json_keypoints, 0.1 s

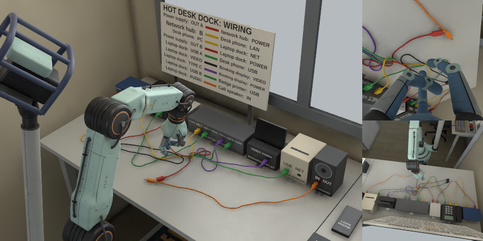R 439 83 89, -11 21 -97, -46 85 24, 28, tips 0 29 102, 17 9 147, -16 9 146. Base. Camera -504 -883 1179, 59 56 -58, 65 -76 -7
{"arm": {"points": [451.5, 57.8, 205.2, 450.0, 62.5, 82.8, 427.6, 103.8, 94.2], "thumb": [0.0, 28.6, 102.1], "index": [16.7, 9.4, 146.6], "middle": [-16.3, 9.2, 146.4]}, "base": [0.0, 0.0, 0.000]}

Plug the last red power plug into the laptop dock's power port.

{"arm": {"points": [434.6, 59.0, 199.9, 431.9, 61.7, 77.5, 396.0, 92.5, 88.6], "thumb": [0.0, 28.8, 102.7], "index": [16.5, 9.1, 146.0], "middle": [-16.5, 9.4, 146.6]}}
